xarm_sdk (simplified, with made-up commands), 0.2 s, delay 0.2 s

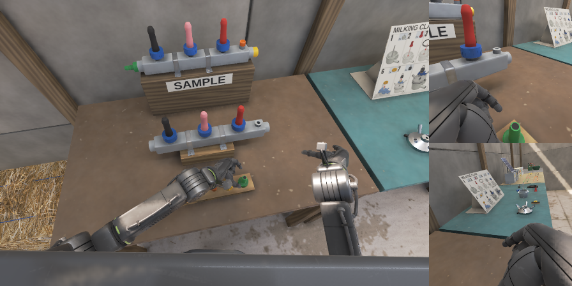R 431 -311 185, 73 16 -67, 21 -98 0, 60, tips 13 -11 103, 13 88 104, 5 37 62, -9 34 55, -18 32 51. L 388 -77 84, -8 -65 -76, -99 13 0, 36, tips 13 -5 105, 12 -70 105, 5 -36 62, -8 -34 55, -18 -33 50. Base. Head 1 58. Camera 121 0 711, 53 1 -85, 1 -100 0
right.set_servo_cartesian([430.8, -311.4, 185.1, -179.7, -47.9, 11.8])
right.set_gripper_position(634)
right.move_thumb(12.7, -10.6, 103.2)
right.move_index(12.7, 87.5, 104.3)
right.move_middle(5.4, 36.6, 62.4)
right.move_ring(-8.6, 33.5, 55.3)
right.move_little(-17.9, 32.3, 50.6)
left.set_servo_cartesian([388.4, -76.6, 84.2, -179.8, -40.8, -97.3])
left.set_gripper_position(376)
left.move_thumb(12.8, -5.0, 104.8)
left.move_index(12.5, -70.3, 105.3)
left.move_middle(5.3, -36.3, 61.8)
left.move_ring(-8.2, -33.9, 55.4)
left.move_little(-17.8, -32.7, 49.9)
base.move(0.0, 0.0, 0.0)
head.move(0.8, 57.9)

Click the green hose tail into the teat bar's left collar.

right.set_gripper_position(631)
right.move_thumb(12.5, -10.3, 103.3)
right.move_index(12.6, 89.0, 104.2)
right.move_middle(5.3, 36.1, 62.5)
right.move_ring(-8.7, 33.6, 55.1)
right.move_little(-17.7, 32.2, 50.6)
left.set_servo_cartesian([386.7, -89.3, 61.4, -179.8, -41.3, -97.3])
left.set_gripper_position(290)
left.move_thumb(12.7, -8.9, 104.7)
left.move_index(12.5, -62.3, 105.3)
left.move_middle(5.3, -36.4, 61.4)
left.move_ring(-8.3, -33.3, 55.6)
left.move_little(-17.6, -32.6, 49.6)
